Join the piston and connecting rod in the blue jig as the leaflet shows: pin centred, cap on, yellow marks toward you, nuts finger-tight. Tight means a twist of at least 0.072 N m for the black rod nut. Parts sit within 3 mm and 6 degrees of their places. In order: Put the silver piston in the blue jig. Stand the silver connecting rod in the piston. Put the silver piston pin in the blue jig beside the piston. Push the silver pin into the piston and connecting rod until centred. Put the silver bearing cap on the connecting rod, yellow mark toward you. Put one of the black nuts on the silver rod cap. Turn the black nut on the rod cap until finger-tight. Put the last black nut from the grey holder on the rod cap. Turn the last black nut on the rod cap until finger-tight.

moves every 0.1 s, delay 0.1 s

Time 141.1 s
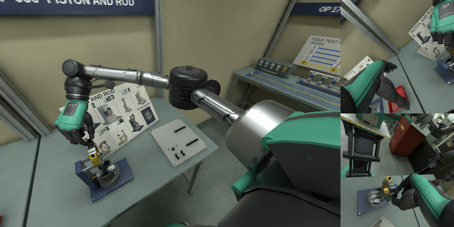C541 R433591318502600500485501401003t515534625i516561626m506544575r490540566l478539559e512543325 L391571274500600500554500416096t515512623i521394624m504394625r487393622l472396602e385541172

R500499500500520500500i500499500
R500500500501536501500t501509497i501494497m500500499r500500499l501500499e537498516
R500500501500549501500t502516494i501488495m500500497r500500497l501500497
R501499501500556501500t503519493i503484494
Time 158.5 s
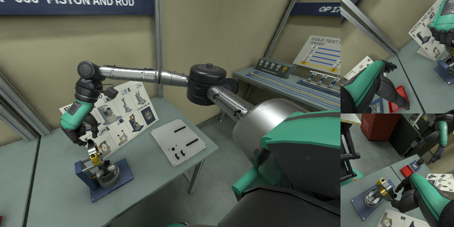C541 R433591318502600501451501413010t515529624i515565626m506543574r490540566l479539559e523543329 L391571274500600500554500416096t515512623i521394624m504394625r487393622l472396602e385541172

R500499500500478500500
R501500500500489500500
R501500500501495499500
hold
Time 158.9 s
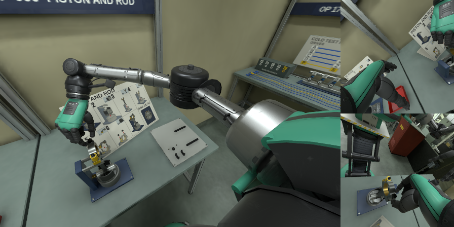C541 R433590318501600500486500401011t515529624i515565626m506543574r490540566l479539559e513543325 L391570274500600500554500416096t515512623i521394624m504394625r487393622l472396602e385541172

hold
R500500500500501500500
hold
hold
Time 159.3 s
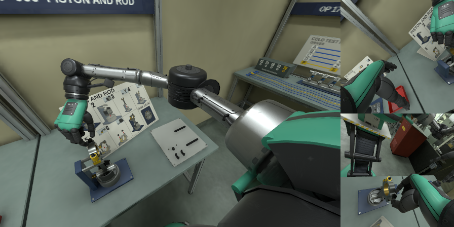C541 R433590318502600501487501401011t515529624i515565626m506543574r490540566l479539559e512542325 L391570274500600500554500416096t515512623i521394624m504394625r487393622l472396602e385541172

R501500500500507500500
R501500500500515500500
R501500501500519500500
R500499500500519501500e520497509
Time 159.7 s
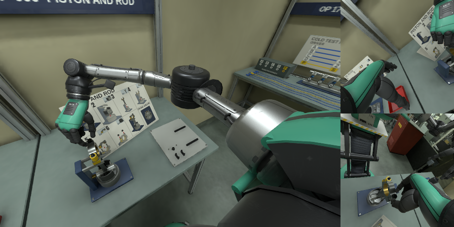C541 R433590318502600501478501403011t515529624i515565626m506543574r490540566l479539559e515543326 L391570274500600500554500416096t515512623i521394624m504394625r487393622l472396602e385541172

R500499500500519501500
R500499500500519501500
R500500500500519500500
R500500500500519500500
